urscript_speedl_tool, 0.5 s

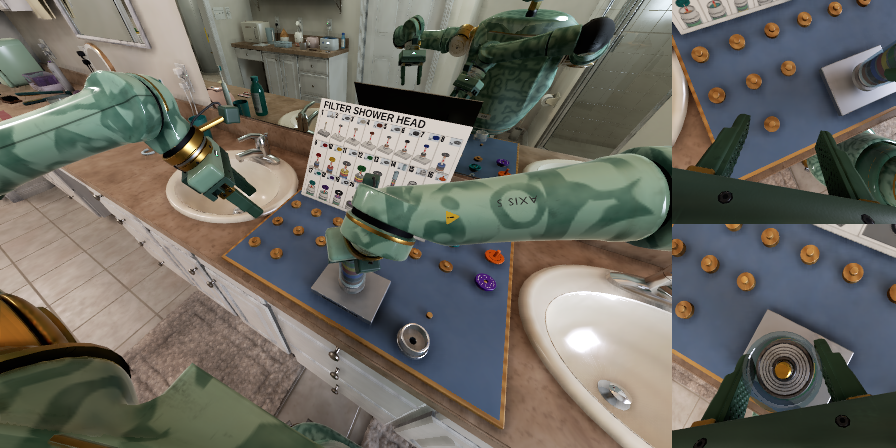R 34 352 271, -8 88 47, 99 0 16, 57. L -167 286 353, 43 88 19, 41 -1 -91, 64. Base. Camera 493, 0 71 71, 100 0 0

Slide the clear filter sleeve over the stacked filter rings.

speedl(in_tool([-0.014, 0.000, 0.022, 0.00, 0.00, 0.00]), a=5) # right
rq_move(141) # right
speedl(in_tool([0.000, 0.000, 0.000, 0.00, 0.00, 0.00]), a=5) # left
rq_move(107) # left
set_base([0.000, 0.000, 0.000])
